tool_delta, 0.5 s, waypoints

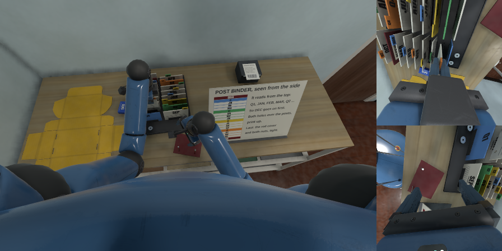R -13 703 276, -27 94 21, -48 -32 82, 94. L -175 676 429, -3 99 11, 11 11 -99, 7. Base. Head 0 66. Camera 845, 0 91 41, 100 0 0

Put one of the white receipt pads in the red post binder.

R509523489474509432500 L522514432515525444494 B500500500
